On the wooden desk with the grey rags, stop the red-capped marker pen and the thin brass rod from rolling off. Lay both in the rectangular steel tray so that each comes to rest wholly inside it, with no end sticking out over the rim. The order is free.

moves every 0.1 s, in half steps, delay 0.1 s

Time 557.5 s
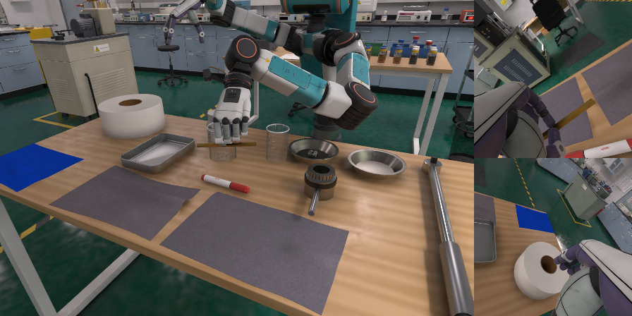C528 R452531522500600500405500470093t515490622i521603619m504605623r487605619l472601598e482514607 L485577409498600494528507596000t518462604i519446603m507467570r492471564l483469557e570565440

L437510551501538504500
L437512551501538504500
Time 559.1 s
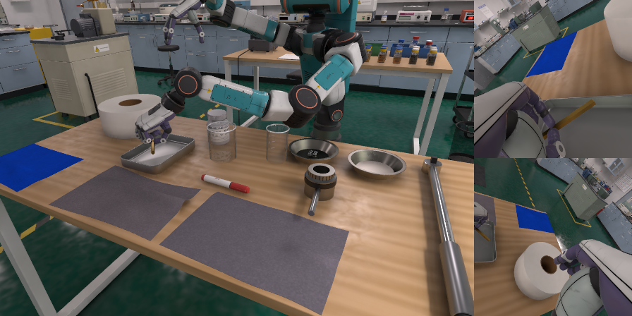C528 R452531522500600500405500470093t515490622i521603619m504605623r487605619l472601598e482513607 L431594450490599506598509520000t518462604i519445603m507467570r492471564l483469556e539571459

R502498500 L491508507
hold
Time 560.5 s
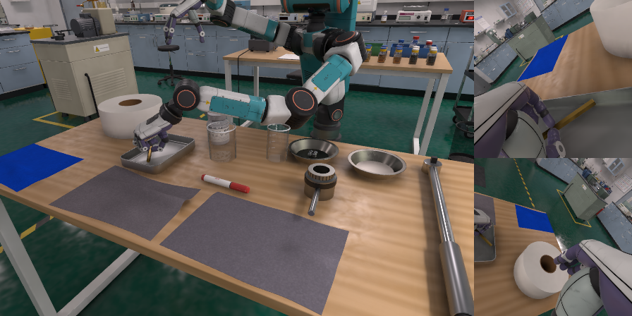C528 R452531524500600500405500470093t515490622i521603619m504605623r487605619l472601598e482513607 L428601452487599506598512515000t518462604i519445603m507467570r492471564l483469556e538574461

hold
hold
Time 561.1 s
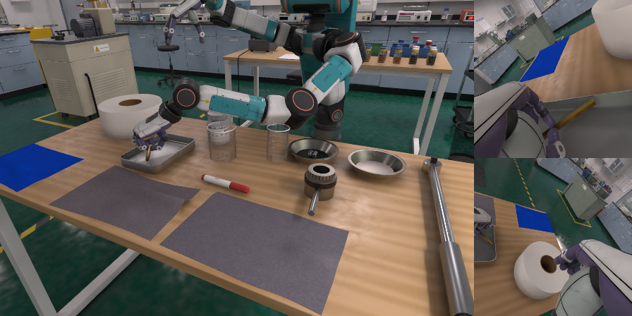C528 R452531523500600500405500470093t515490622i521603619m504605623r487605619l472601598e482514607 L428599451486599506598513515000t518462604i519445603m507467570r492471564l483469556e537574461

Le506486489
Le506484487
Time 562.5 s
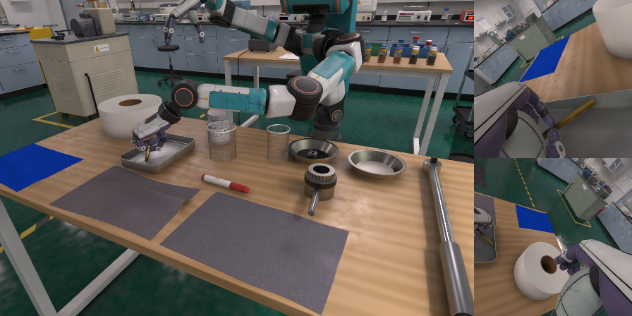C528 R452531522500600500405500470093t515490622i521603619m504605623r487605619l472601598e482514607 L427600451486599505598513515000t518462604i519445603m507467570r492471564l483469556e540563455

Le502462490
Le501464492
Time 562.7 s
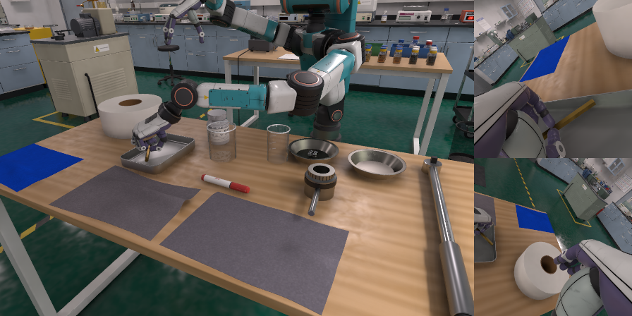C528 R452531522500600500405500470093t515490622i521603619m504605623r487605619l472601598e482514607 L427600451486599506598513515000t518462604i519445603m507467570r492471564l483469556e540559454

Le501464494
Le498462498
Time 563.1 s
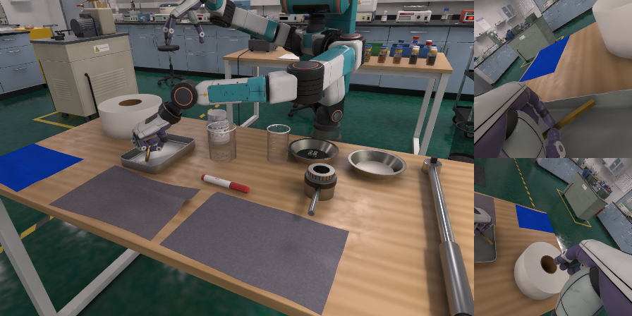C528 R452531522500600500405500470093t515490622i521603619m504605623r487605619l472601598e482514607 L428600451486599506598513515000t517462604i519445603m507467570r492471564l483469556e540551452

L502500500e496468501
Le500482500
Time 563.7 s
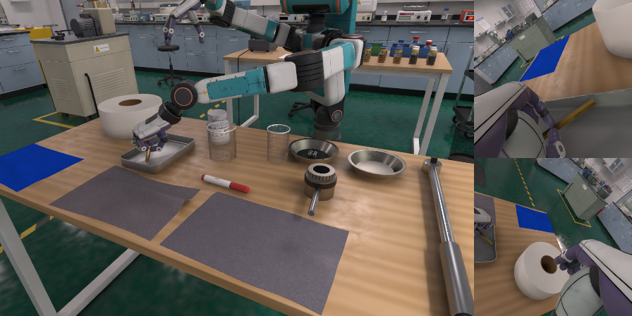C528 R452531522500600500405500470093t515490622i521603619m504605623r487605619l472601598e482514607 L428600451486599506598513515000t517462604i519445603m507467570r492471564l483469556e540544452

L506520501501500496500
L506520501
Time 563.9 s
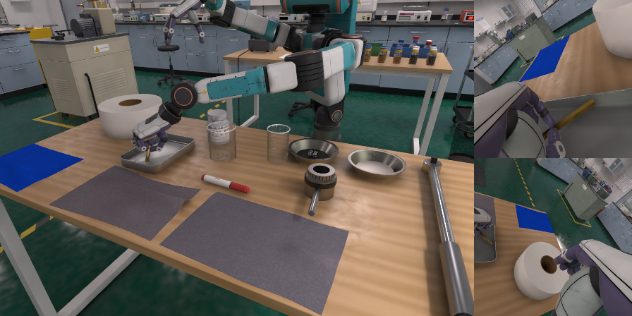C528 R452531522500600500405500470093t515490622i521603619m504605623r487605619l472601598e482514607 L428600451486599506598513515000t517462604i519445603m507467570r492471564l483469556e539544452

L506514501502500498500
L504508501
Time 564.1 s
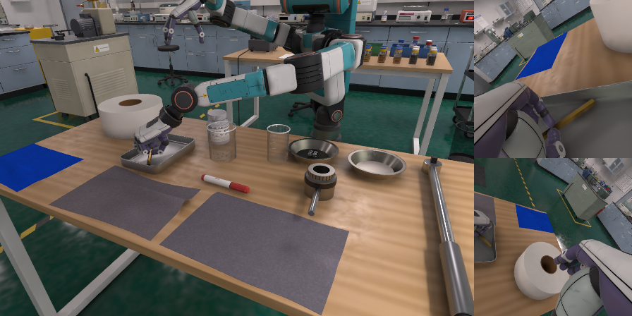C528 R452531522500600500405500470093t515490622i521603619m504605623r487605619l472601598e482514607 L428603451487599506598511515000t517462604i519445603m507467570r492471564l483469556e539546453

L502506500
hold
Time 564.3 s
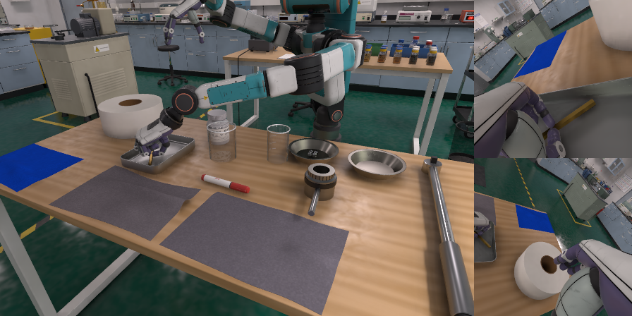C528 R452531522500600500405500470093t515490622i521603619m504605623r487605619l472601598e482514607 L429604451488599507598511515000t517462604i519445603m507467570r492471564l483469556e539546452

hold
hold
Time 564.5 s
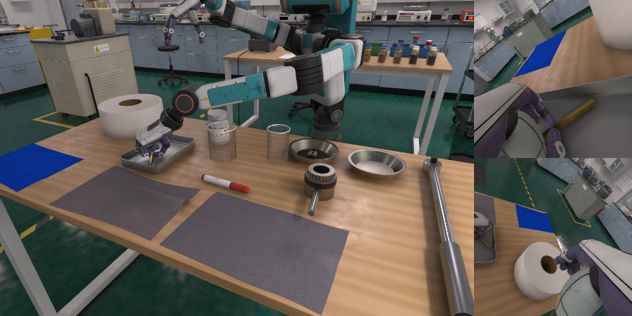C528 R452531522500600500405500470093t515490622i521603619m504605623r487605619l472601598e482514607 L429605451488599507598511515000t517462604i519445603m507467570r492471564l483469556e539547452

hold
hold
L502496500
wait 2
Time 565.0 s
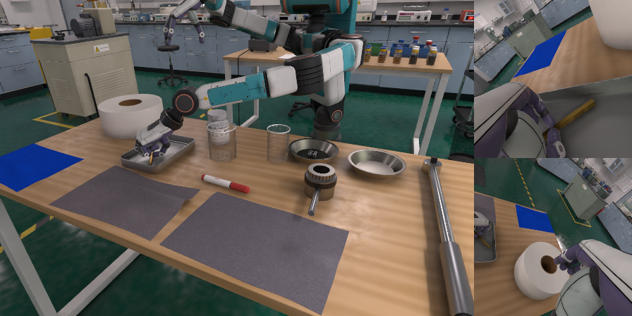C528 R452531522500600500405500470093t515490622i521603619m504605623r487605619l472601598e482514607 L429605451488599507598511515000t517462604i519445603m507467570r492471564l483469556e539546452

hold
Lt499498498i500503498r500500499
Lt500501500i500501500r500500499
Li500499500r499500500
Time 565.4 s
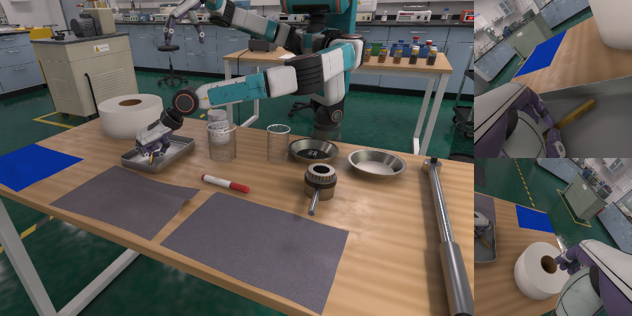C528 R452531522500600500405500470093t515490622i521603619m504605623r487605619l472601598e482514607 L429604451488599507598511515000t517462604i519445603m507467570r492471564l483469556e540546452

Lt500501500r499500500
Lt500501500i500498500r500500499
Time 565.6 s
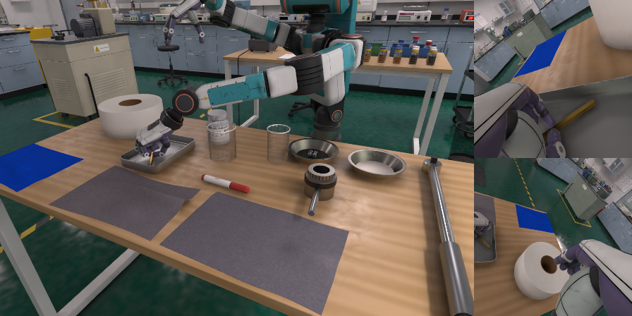C528 R452531522500600500405500470093t515490622i521603619m504605623r487605619l472601598e482514607 L429604451488599507598511515000t517463604i519445604m507467570r492471564l483469556e540546452

Lt500502500r500500499
Lt500505501i499495501m500500502r500500501l500500502
Lt500508500i498491502m500500506r500500503l500500506
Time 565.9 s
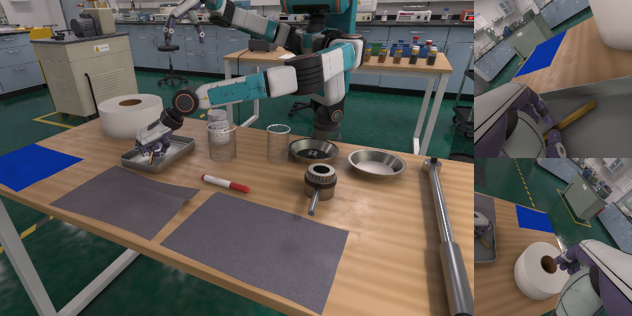C528 R452531522500600500405500470093t515490622i521603619m504605623r487605619l472601598e482514607 L429604451488599507598511515000t517464604i519444604m507467570r492471564l483469556e540546452

Lt500509501i498489502m500500509r499499510l500501507
Lt499509500i498490501m500498508l500499507
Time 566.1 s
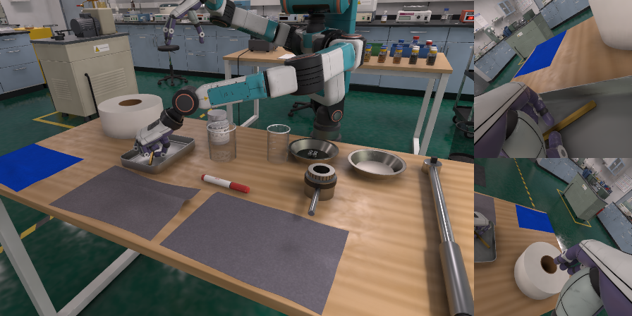C528 R452531522500600500405500470093t515490622i521603619m504605623r487605619l472601598e482514607 L429604451488599507598511515000t517468605i519440604m507467572r492471566l483469558e540546452

Lt500505499i499494500m500499505r499499505l500499504
Lt500501499m500499503r500499503l500499503
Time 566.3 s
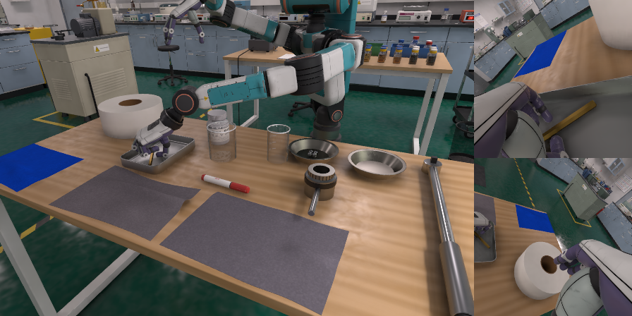C528 R452531522500600500405500470093t515490622i521603619m504605623r487605619l472601598e482514607 L429604451488599507598511515009t517474605i517433606m507467578r492471572l482470563e540546452

Lm500499503r500499503l500499503
Lt500499500m500499503r500499503
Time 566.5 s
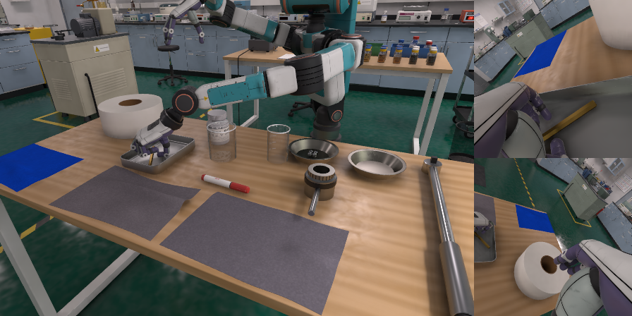C528 R452531522500600500405500470093t515490622i521603619m504605623r487605619l472601598e482514607 L429605451488599507598511515013t517476604i517430605m507466580r491470574l482469565e540546452

L502492500500498498500m500499503r500499503l500499505
L500480500501494496500m499499503
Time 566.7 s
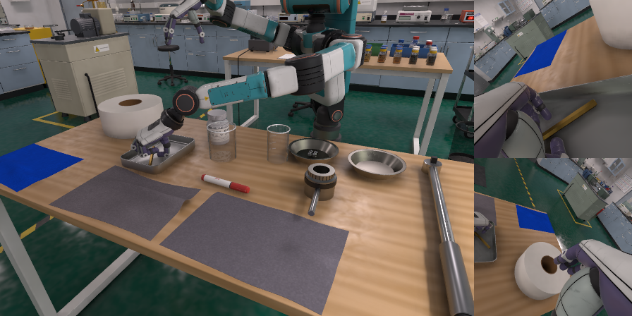C528 R452531522500600500405500469093t515490622i521603619m504605623r487605619l472601598e482514607 L429604450488599507598511515012t517475604i517430605m507465582r492470576l482468567e540546452

L505464497501490494500m499499503
L514450490499484492500m500499503
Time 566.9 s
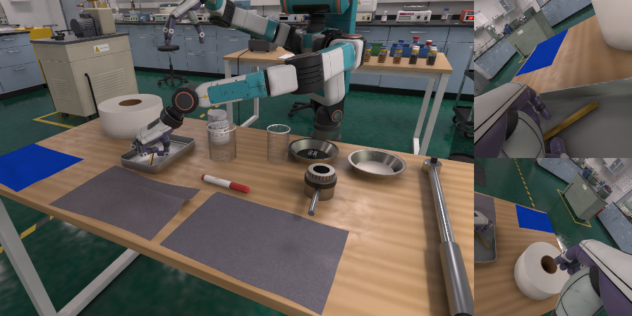C528 R452531522500600500405500470093t515490622i521603619m504605623r487605619l472601598e482514607 L429603450489599507598509517012t517475604i517430605m507465584r492469578l482468569e540545452

L532448475500476490500m500499502e522456487
L553452458499470492500e538452476
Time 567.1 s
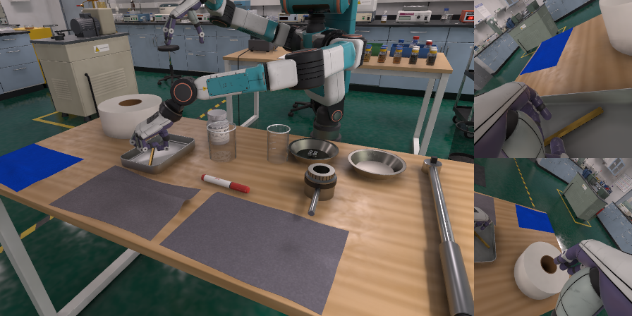C528 R452531522500600500405500470093t515490622i521603619m504605623r487605619l472601598e482514607 L431598449492599506597507523013t517475604i517430605m506465585r492469578l482468570e540542452

L572464443497466493500
R502498498 L581476436497466493500
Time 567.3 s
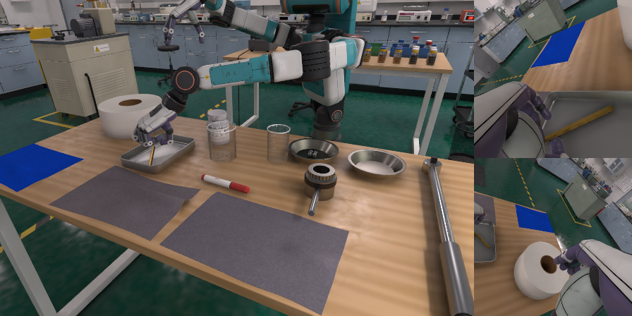C528 R452531523500600500405500470093t515490622i521603619m504605623r487605619l472601598e482514607 L436593445494600505594504534013t517475604i517430605m506464586r492469578l482468570e544537449

L583486436497466493500
L583494436497466495500
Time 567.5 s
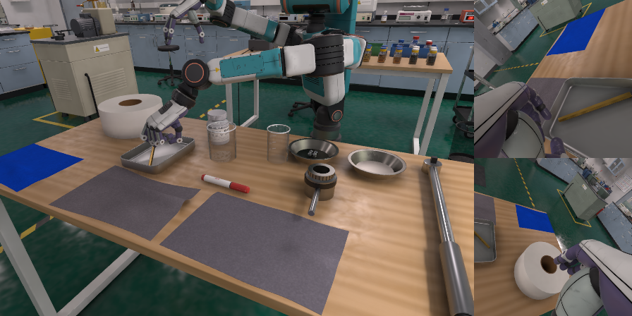C528 R452531522500600500405500470093t515490622i521603619m504605623r487605619l472601598e482514607 L445590438495600503589502546013t517475604i517430605m506464586r492469578l482468570e551534445

L585500439499468496500
L588510443501468496500e567496476
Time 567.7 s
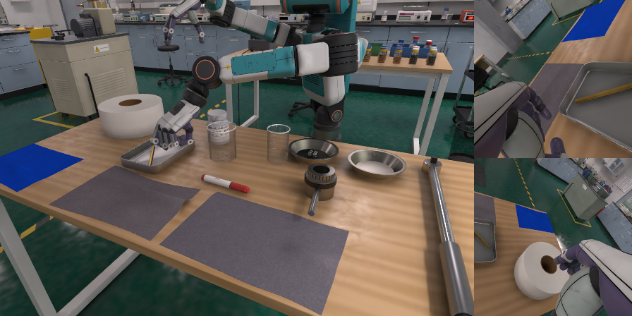C528 R452531522500600500405500470093t515490622i521603619m504605623r487605619l472601598e482514607 L454589431497600502582502557013t517475604i517430605m506464586r492469578l482468570e558533442

L588514445503468496500
L588518447500468498500
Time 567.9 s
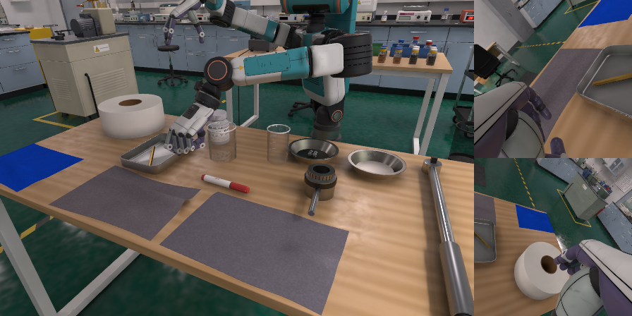C528 R452531522500600500405500470093t515490622i521603619m504605623r487605619l472601598e482514607 L463590425498600502575501566013t517475604i517430605m506464586r492469578l482468570e566533439

L581524450500470498500
L568528456499474496500
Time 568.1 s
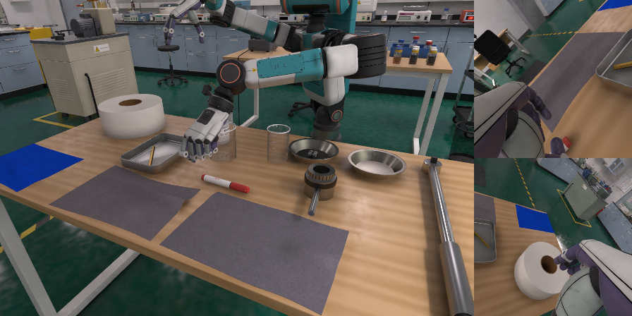C528 R452531522500600500405500470093t515490622i521603619m504605623r487605619l472601598e482514607 L473592419498600502566500575013t517475604i517430605m506464586r492469578l482468570e573534437

L550526468499478496500
L536524477499484496500
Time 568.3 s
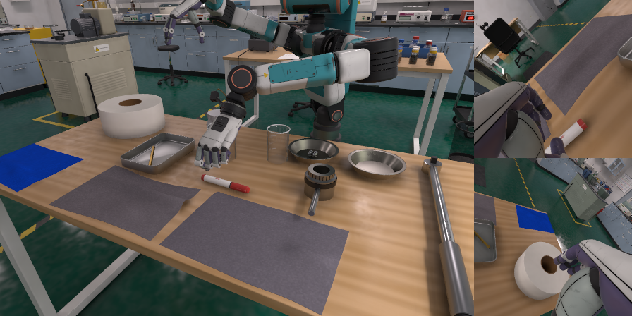C528 R452531522500600500405500470093t515490622i521603619m504605623r487605619l472601598e482514607 L480595414499600501558500581013t517475604i517430605m506464586r492469578l482468570e578536436

L523516485498492498500
hold
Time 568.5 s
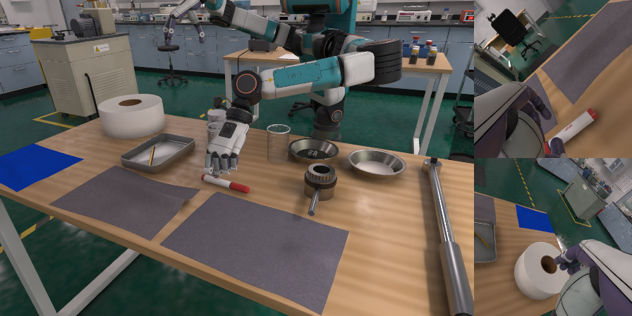C528 R452531522500600500405500470093t515490622i521603619m504605623r487605619l472601598e482514607 L485598411500600501553499585013t517475604i517430605m506464586r492469578l482468570e580537436

hold
L502498502
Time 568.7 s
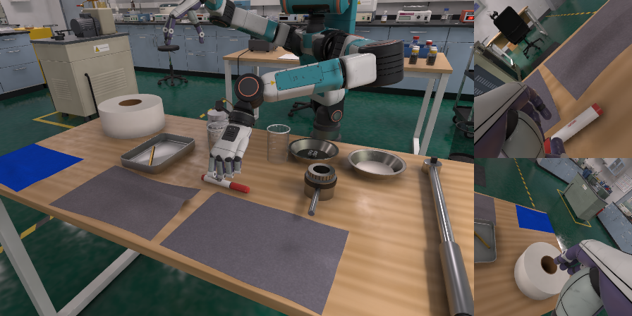C528 R452531522500600500405500470093t515490622i521603619m504605623r487605619l472601598e482514607 L486599410500600500552500586013t517475604i517430605m506464586r492469578l482468570e581537435

hold
R500500500 L500506500t500503500i500497500
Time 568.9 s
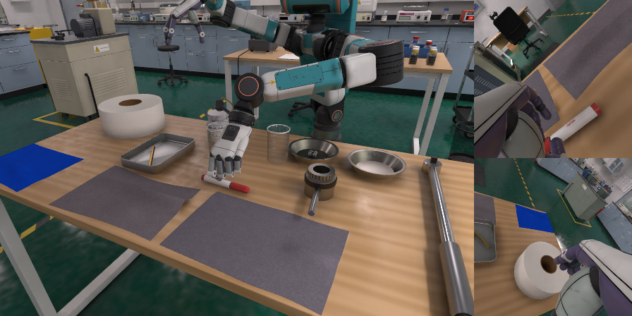C528 R452531523500600500405500470093t515490622i521603619m504605623r487605619l472601598e482514607 L486599411500600500552500585013t517475604i517430605m506464586r492469578l482468570e581537436

R498500498 L500514498
L502522498
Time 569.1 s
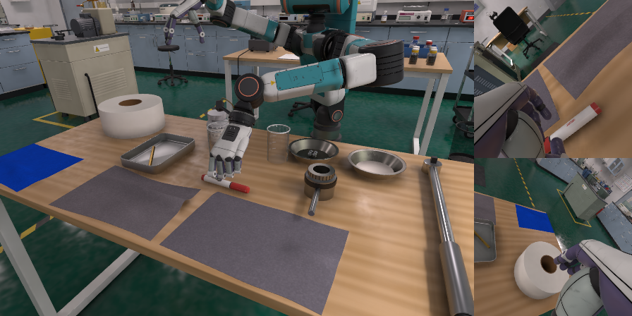C528 R452531523500600500405500470093t515490622i521603619m504605623r487605619l472601598e482514607 L486599410500600500552500585014t517475604i517429605m506464586r492469578l482468570e581538435

L502524500500498500500
L500520500
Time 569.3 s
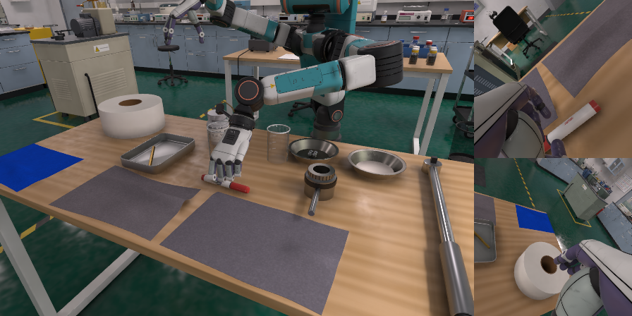C528 R452531522500600500405500470093t515490622i521603619m504605623r487605619l472601598e482514607 L486602410500600500552500586017t517477604i517427605m506464586r492469578l482468570e581538435

R501498504 L500514502
R502498502 L500510502
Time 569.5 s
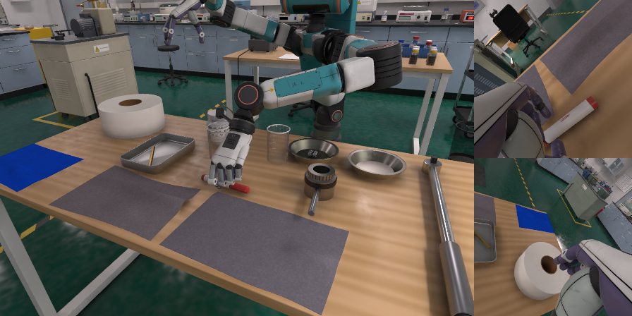C528 R452531522500600500405500470093t515490622i521603619m504605623r487605619l472601598e482514607 L486604410500600500551500586017t517478604i517427605m506464586r492469578l482468570e580539435

L500506502e494494501
hold
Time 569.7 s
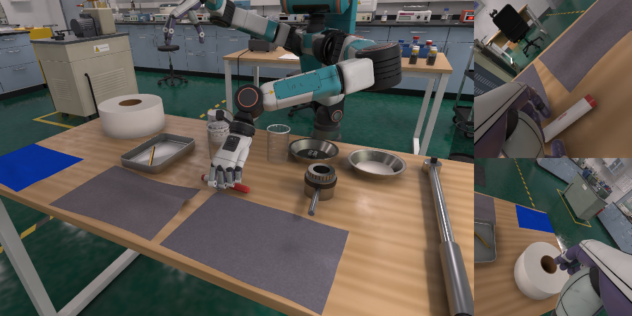C528 R452531522500600500405500470093t515490622i521603619m504605623r487605619l472601598e482514607 L486606410500600500551500586017t517478604i517427605m506464586r492469578l482468570e580539435

L502500500
hold
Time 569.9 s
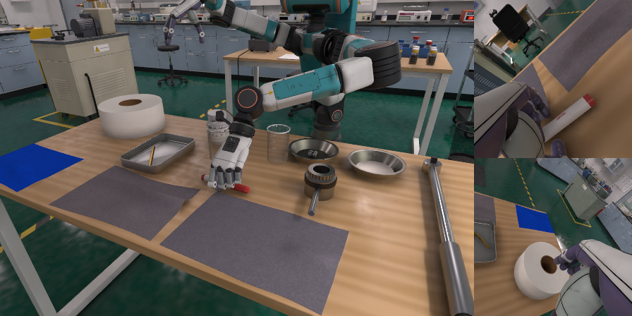C528 R452531522500600500405500470093t515490622i521603619m504605623r487605619l472601598e482514607 L486606410500600500551500586017t517478604i517427605m506464586r492469578l482468570e579538436

hold
hold
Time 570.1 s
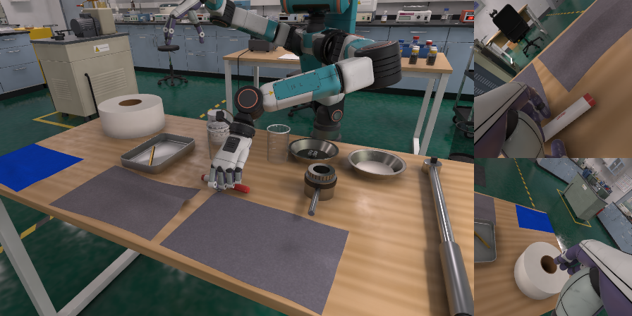C528 R452531522500600500405500470093t515490622i521603619m504605623r487605619l472601598e482514607 L486606410500600500551500586017t517478604i517427605m506464586r492469578l482468570e579539436

Lt500497500i500503500
Lt500495500i500505500
hold
Li500505500
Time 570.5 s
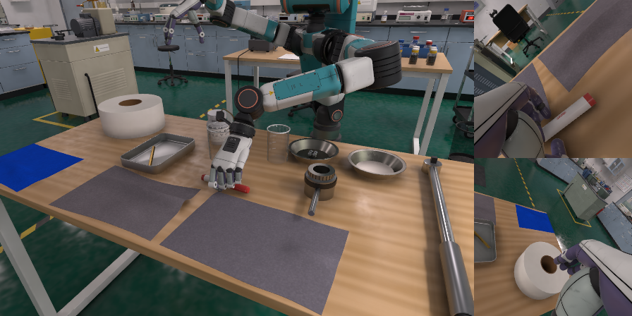C528 R452531522500600500405500470093t515490622i521603619m504605623r487605619l472601598e482514607 L486606410500600500551500586014t517476604i517429605m506464586r492469578l482468570e580539436

Lt500498500i501505500
Lt500498500i501505500
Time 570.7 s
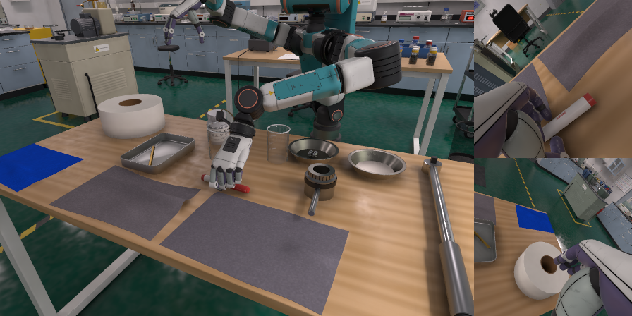C528 R452531522500600500405500470093t515490622i521603619m504605623r487605619l472601598e482514607 L486606410500600500551500586010t517473604i517432605m506464586r492469578l482468570e580539436

Lt500498500i501505500
Lt500497500i500505499
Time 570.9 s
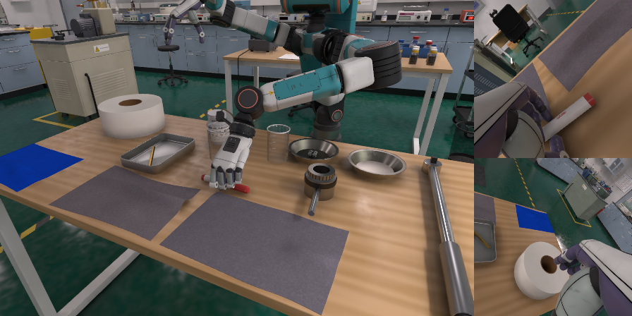C528 R452531522500600500405500470093t515490622i521603619m504605623r487605619l472601598e482514607 L486606410500600500551500586007t517472604i518435605m506464586r492469578l482468570e580539436

Lt500497500i500505499
Lt500497500i500505499
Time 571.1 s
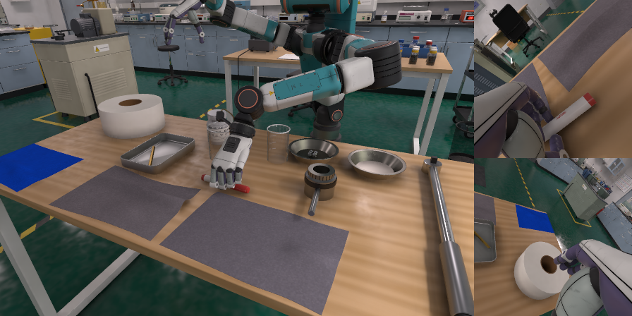C528 R452531522500600500405500470093t515490622i521603619m504605623r487605619l472601598e482514607 L486606410500600500551500586005t517470604i518438605m506464586r492469578l482468570e580539436

Li500501500
Lt500499499i500502499m500500499r500500498
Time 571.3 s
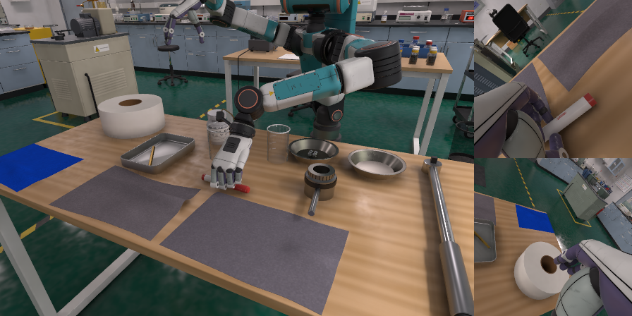C528 R452531522500600500405500470093t515490622i521603619m504605623r487605619l472601598e482514607 L486606410500600500551500586002t517469605i518440605m506464586r492469578l482468570e580539436

Lt501497497i501504497m500502496r500501496l501501497
Ll501501496
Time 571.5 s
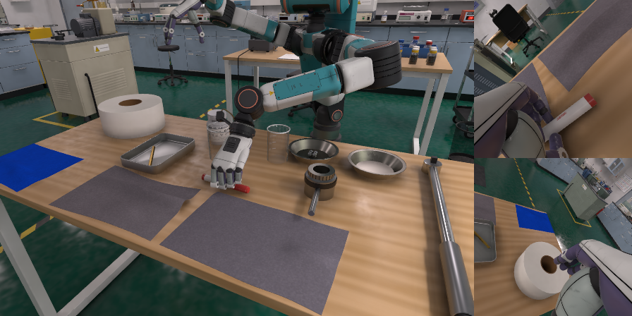C528 R452531522500600500405500470093t515490622i521603619m504605623r487605619l472601598e482514607 L486606410500600500551500586002t517469605i518440605m506464586r492469578l482468570e580539436

L500498500t500496498i501505497m500502496r500501496
Lm500502496r500501496l501501496
